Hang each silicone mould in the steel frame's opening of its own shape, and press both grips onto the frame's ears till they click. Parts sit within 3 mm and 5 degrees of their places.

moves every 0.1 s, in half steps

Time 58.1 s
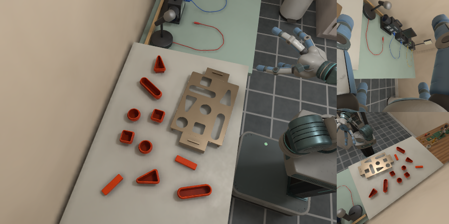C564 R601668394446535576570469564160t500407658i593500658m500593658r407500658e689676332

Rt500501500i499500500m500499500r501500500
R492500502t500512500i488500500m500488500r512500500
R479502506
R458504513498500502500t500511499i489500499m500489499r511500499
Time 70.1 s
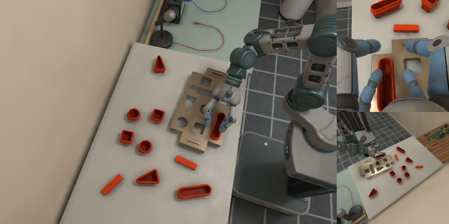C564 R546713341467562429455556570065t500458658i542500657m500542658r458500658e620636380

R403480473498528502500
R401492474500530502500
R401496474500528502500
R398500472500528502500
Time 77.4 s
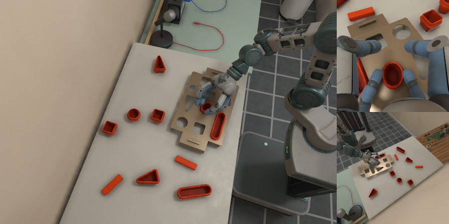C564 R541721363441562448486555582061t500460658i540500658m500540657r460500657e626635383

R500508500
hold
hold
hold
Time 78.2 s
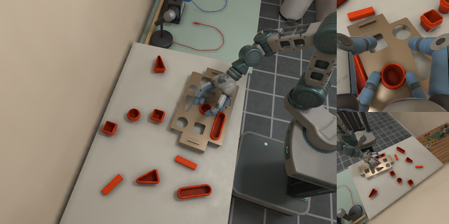C564 R541721363441562448486555582079t500451658i548500658m500549657r452500657e627635382

R477462499500506500500m500503500r497500500
R459458498500512500500m500499501r501500501
R432464498498520500500
R411474496500526500500m500498500r501500500
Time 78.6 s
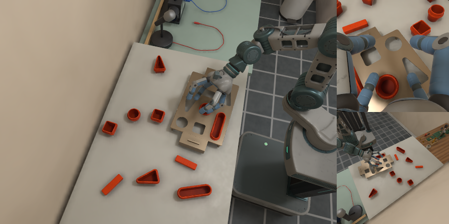C564 R534713363438562452491555583087t500447658i552500658m500554658r447500657e627634378

R401484494500528500500m500499500
R399492494500530500500
R399496496500530502500e450510476
R397498497500530502500
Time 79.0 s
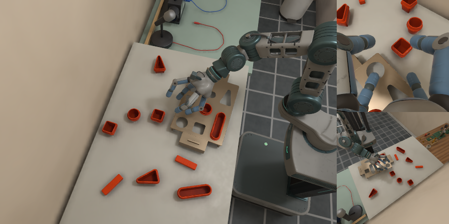C564 R511710362429562467510556582086t500447658i552500658m500553658r447500657e616636372

R399500496500530502500
R397500497502532502500
R399500494502532502500
R399502494500532502500
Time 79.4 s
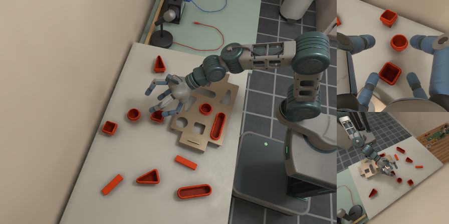C564 R489710361424562482528556578086t500447658i552500658m500553658r447500657e603639365

R397504497500530502500
R399508496502530502500
R414512498502528502500
R432516496502522502500
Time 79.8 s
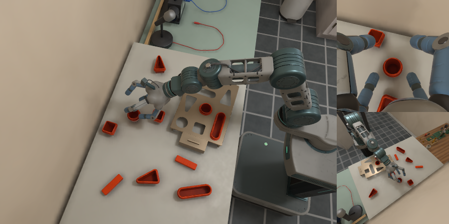C564 R468711360422562498543556571086t500447658i552500658m500553658r447500657e587647356

R455520499500514502500
R474522501500508502500
R488514502
R496506501502502500500
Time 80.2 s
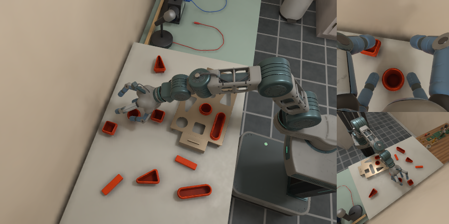C564 R462715360421562504547557567086t500447658i552500658m500553658r447500657e581651353

R500500500
hold
hold
R500512500
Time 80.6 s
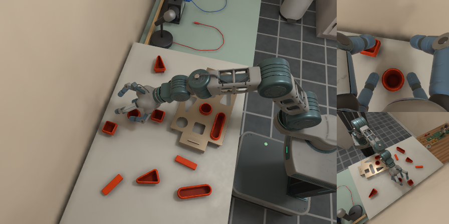C564 R461715360422562505548556568086t500447658i552500658m500553658r447500657e581651353

R500524500
R500532500
R500534500500500502500
R502530500
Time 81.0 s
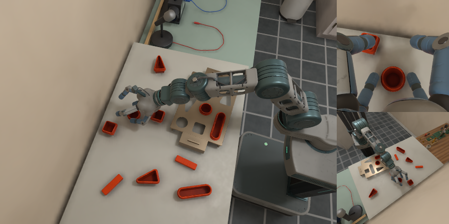C564 R461721360421561505548556568086t500447658i552500658m500553658r447500657e579653353

R502522500
R500514502
R500508502
R500504500
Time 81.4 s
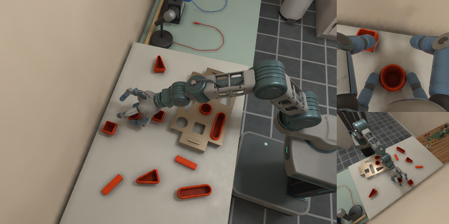C564 R461724360421561505548556568086t500447658i552500658m500553658r447500657e578654353

hold
hold
hold
Rt500506500i494500500m500494500r506500500
R502502500t500512500i488500500m500488500r512500500
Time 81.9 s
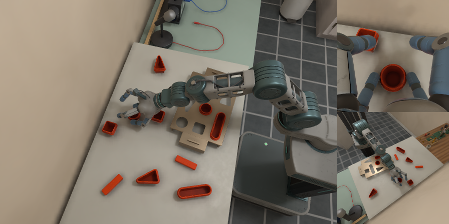C564 R461725360421561505548556568080t500450658i549500658m500550658r450500657e578654353

Rt500512500m500488500r512500500
R502502500502500498500t500502499i496500499m500496499r504500499
R502502500i500500499m500498499r501500499
R502502500500500500500
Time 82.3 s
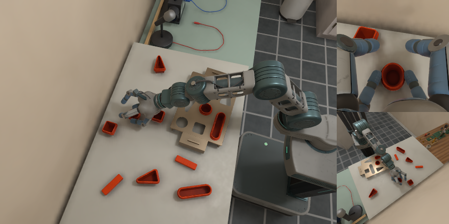C564 R462725360422562505548555568069t500456657i543500657m500544657r456500657e578654352

R502502502t500504499i495500499m500494499r505500499
R502502502t500505500r506500500
R502496500i496500500
R502488500
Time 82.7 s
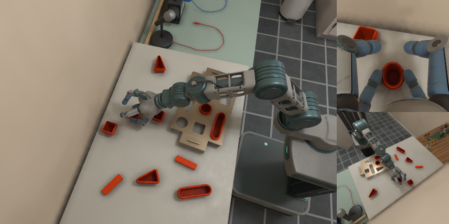C564 R462725360421562505548556568062t500460657i538500656m500541657r458500657e578654353

R502478500
R504468499
R512454498500502500500
R525442495500504500500
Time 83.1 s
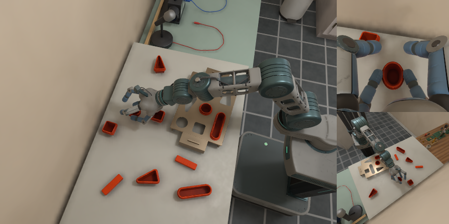C564 R464717360421561506548556567061t500460657i538500657m500540657r460500657e581651352

R549442490500508500500i502500501m500500501r501500501
R572450485500510500500
R588464482500514500500m500499501r501500500
R594478480500514498500m500498500
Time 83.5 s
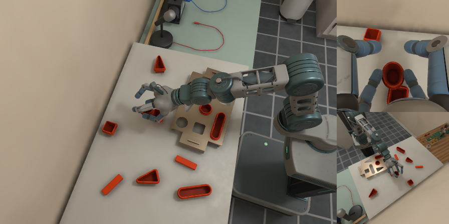C564 R480708357422561512553556563062t500460657i540500658m500542658r459500658e595641348

R596492480500514498500
R598500480502516498500
R598504480502516498500m500497499r502500499
R596508480500514498500e570484485
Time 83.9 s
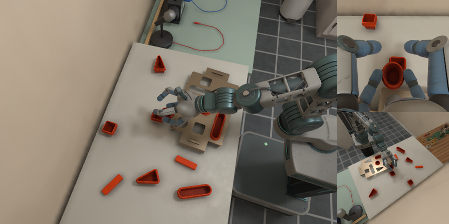C564 R501707353423561520560556557061t500460657i540500658m500541658r459500658e612634343

R585514484500512498500e560490492
R567516488500512498500
R545520491
R525522493502504498500r502500500
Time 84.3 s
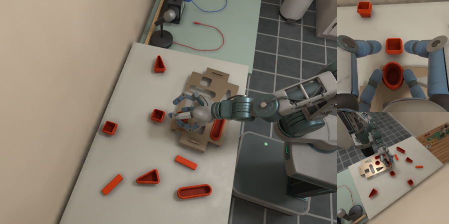C564 R513711351425561524563556553061t500460657i540500658m500540658r459500657e622633342

R512514500m500497499
hold
Rr503500499
hold
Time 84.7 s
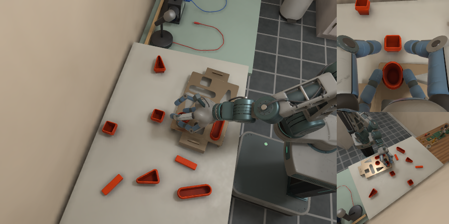C564 R514712351425562525564556553060t500460657i540500658m500540657r460500657e622633341

hold
R500504500
R500514500
R500524500m500498500
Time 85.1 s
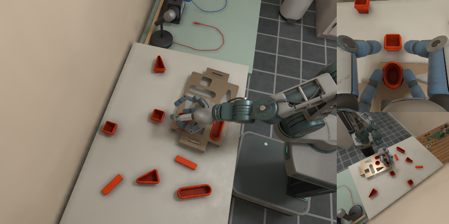C564 R514714351426562525564555553060t500460657i540500658m500540657r460500657e621633341

R500534498r502500500
R500538500
R500532500
R500522500
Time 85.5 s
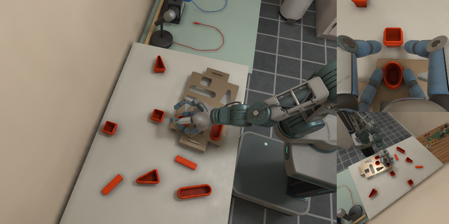C564 R514720351426562525564555553060t500460657i540500658m500540658r460500657e616634339

R500514500
R500510502m500498500
hold
hold
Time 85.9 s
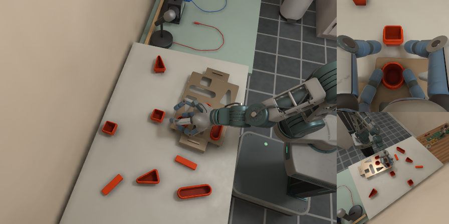C564 R514723351425562525564555553061t500460657i540500658m500541658r460500658e614634339

Rm500497499
hold
hold
R500496500t500493501i507500500m500502499r498500499
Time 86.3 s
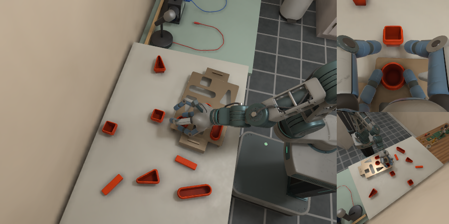C564 R514722351425562525564555553063t500460657i540500658m500543658r458500658e614634339

R498490500t500487501i513500500m500510499r490500499
R500482498m500511498r489500499
R500472492m500510498r490500499
R503462475500496498500m500504500r496500500
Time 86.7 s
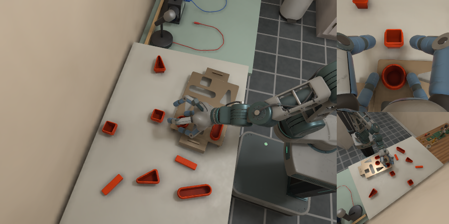C564 R514718350425562525564555554087t500448658i552500658m500554656r446500657e617634339

R505460454497490496500m500500501
R507468427497486495500r501500501
R509476406498484492500
R509488396498482492500r501500500
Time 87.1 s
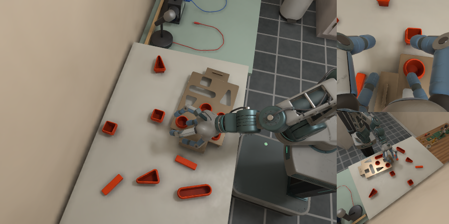C564 R516712333426565516560553559086t500448658i552500658m500553657r447500658e623633338

R511494396498480492500
R511498398498480492500
R511502396498480492500
R511502396498480492500
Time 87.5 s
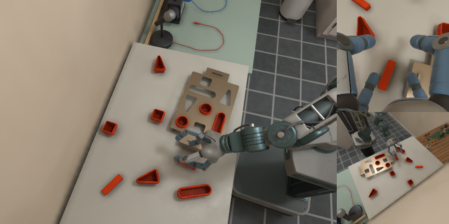C564 R518712314428569506555551566086t500448658i552500658m500553657r447500657e624633332

R509502398498480492500
R509504396498480492500
R511508398500482492500
R510512412500484492500
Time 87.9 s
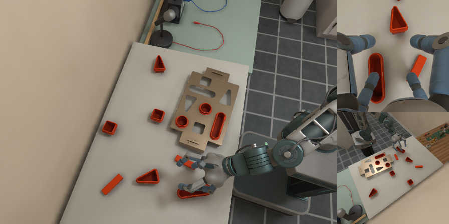C564 R521713289433574496547548574086t500448658i552500658m500553657r447500657e621633325

R508514431499486494500
R505518454499490496500
R503520473
R501514487500498500500
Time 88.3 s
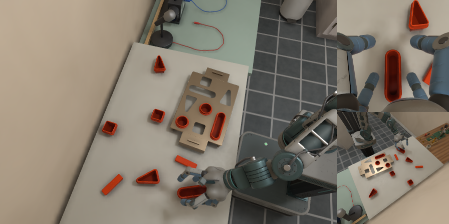C564 R523717280435576492544546577086t500448658i552500658m500553657r447500657e618634320

hold
hold
hold
hold
R500510502t500505500i495500500m500495500r505500500
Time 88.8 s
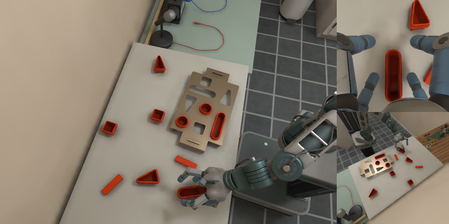C564 R523717280435575491544547577086t500448658i552500658m500553657r447500657e617634320

R502522502
R502532502t500506500i495500500m500495500r505500500
R500532502t500504500i495500500m500495500r505500500
R500528502t500503499i495500499m500496499r504500499
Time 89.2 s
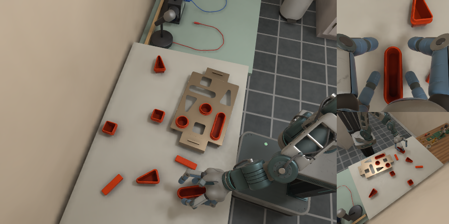C564 R523723280435575491544547577074t500454658i547500658m500547658r453500658e615635318

R500520500t500504499i495500499m500495499r505500499
R500514500t500501500i499500500m500498500r501500500
R500510500
hold
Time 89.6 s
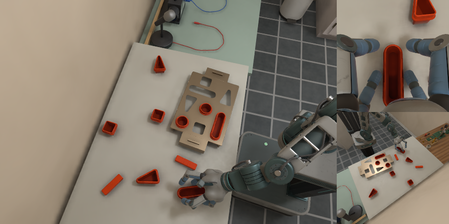C564 R523726280435575491544547577069t500456658i544500657m500544657r456500657e614635317

hold
hold
R502502502500498500500t500512500i488500500m500488500r511500500
R504504501
R504504501t500511500i488500500m500488500r512500500
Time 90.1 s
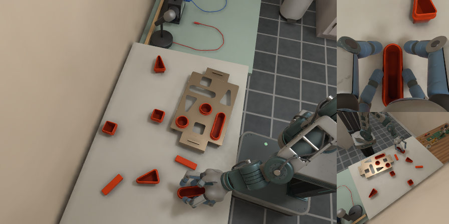C564 R523727280435575491543547577052t500465658i536500658m500536658r462500657e614635317

R504502499i495500500m500499500r499500500
R504502499t500501499i498500499m500497499r502500499
Rt500501499i499500499m500497499r503500499
R502502502t500503499i497500499m500495499r506500499
